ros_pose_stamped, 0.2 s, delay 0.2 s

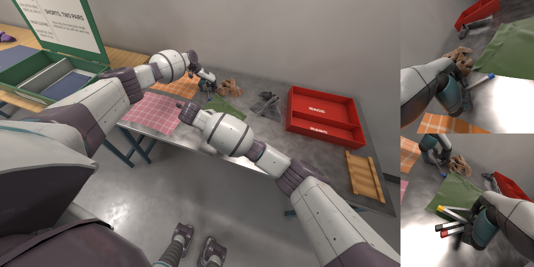R 596 181 14, 1 1 -100, 88 -47 0, 2, tips 24 41 133, 27 72 134, 9 54 86. L 885 298 -1, 0 -1 -100, -51 86 0, 2, tips 24 -40 133, 27 -71 135, 8 -54 85. Base. Head 24 57. Camera 155 28 671, 49 22 -84, 41 -91 0
right_pose: {position: {x: 0.5957, y: 0.1810, z: 0.0137}, orientation: {x: -0.858, y: -0.514, z: -0.006, w: 0.001}}
right_gripper: {position: 0.0015}
right_thumb: {thumb_x: 0.0244, thumb_y: 0.0411, thumb_z: 0.1327}
right_index: {index_x: 0.0273, index_y: 0.0722, index_z: 0.1345}
right_middle: {middle_x: 0.0085, middle_y: 0.0538, middle_z: 0.0863}
left_pose: {position: {x: 0.8852, y: 0.2976, z: -0.0014}, orientation: {x: 0.267, y: -0.964, z: 0.002, w: 0.003}}
left_gripper: {position: 0.0021}
left_thumb: {thumb_x: 0.0242, thumb_y: -0.0403, thumb_z: 0.1330}
left_index: {index_x: 0.0274, index_y: -0.0714, index_z: 0.1347}
left_middle: {middle_x: 0.0084, middle_y: -0.0542, middle_z: 0.0854}
base: {forward: 0.0000, left: 0.0000, turn_left: 0.000}
head: {pan: 0.421, tilt: 1.001}

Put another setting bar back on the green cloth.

right_pose: {position: {x: 0.5956, y: 0.1810, z: 0.0187}, orientation: {x: -0.858, y: -0.514, z: -0.005, w: 0.001}}
right_gripper: {position: 0.0000}
right_thumb: {thumb_x: 0.0244, thumb_y: 0.0441, thumb_z: 0.1317}
right_index: {index_x: 0.0273, index_y: 0.0692, index_z: 0.1335}
right_middle: {middle_x: 0.0085, middle_y: 0.0538, middle_z: 0.0823}
left_pose: {position: {x: 0.8850, y: 0.2975, z: 0.0026}, orientation: {x: 0.266, y: -0.964, z: 0.002, w: 0.003}}
left_gripper: {position: 0.0000}
left_thumb: {thumb_x: 0.0241, thumb_y: -0.0433, thumb_z: 0.1317}
left_index: {index_x: 0.0281, index_y: -0.0678, index_z: 0.1333}
left_middle: {middle_x: 0.0084, middle_y: -0.0543, middle_z: 0.0827}
head: {pan: 0.420, tilt: 1.001}
